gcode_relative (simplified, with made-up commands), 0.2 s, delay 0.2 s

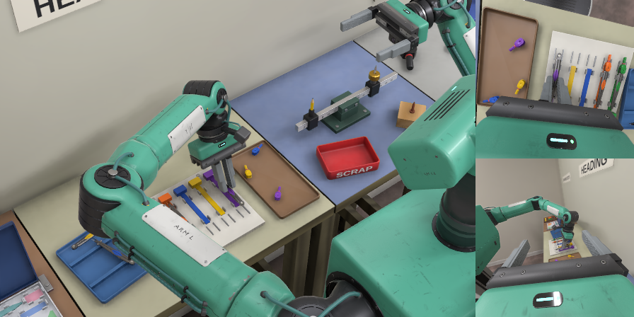R 545 -274 1112, 9 99 -7, 100 -9 -4, 110. L 582 41 843, -35 0 -94, -2 100 0, 11. Camera -286 624 2043, 56 -39 -73, -58 -82 0

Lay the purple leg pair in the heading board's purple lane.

T2 G91 G1 X1.4 Y0.5 Z-3.9 A0.0 B0.0 C0.0 S0.0
